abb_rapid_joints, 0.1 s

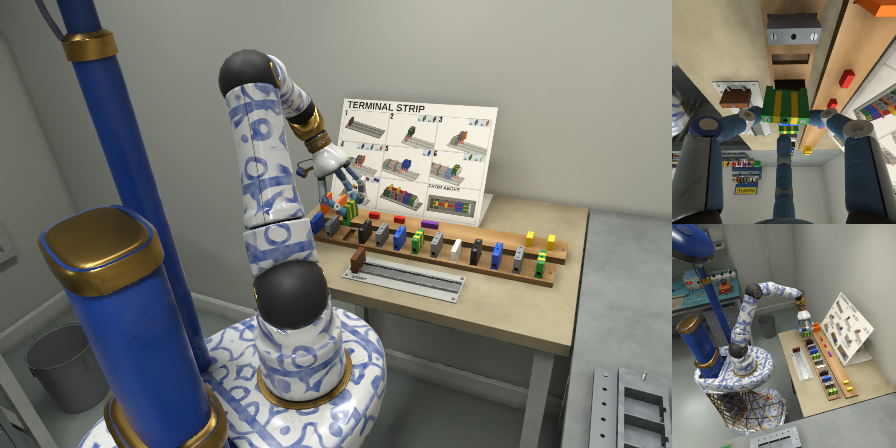R joints -63 34 -22 91 -15 69 60, 440 258 118, 16 -44 -89, 96 -13 24, 42, tips 0 -34 146, 27 22 146, -16 9 142. Torso joints 479. Base. Camera -259 -495 675, 56 65 -51, 72 -68 -9
MoveAbsJ [-62.6,33.6,-21.6,91.0,-14.5,69.3,60.5], vmax, fine, tool0;
g_MoveTo 42.2;
Set_thumb [0.0,-34.0,146.3];
Set_index [27.2,22.2,146.3];
Set_middle [-15.7,9.2,141.8];
Set_torso [479.4];
Set_base [0.0,0.0,0.0];

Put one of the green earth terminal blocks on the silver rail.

MoveAbsJ [-63.8,25.7,-22.9,98.9,-17.0,69.1,60.6], vmax, fine, tool0;
g_MoveTo 27.6;
Set_thumb [0.0,-21.9,142.7];
Set_index [16.7,6.8,141.9];
Set_middle [-15.0,8.9,141.5];
Set_base [0.1,0.0,0.0];
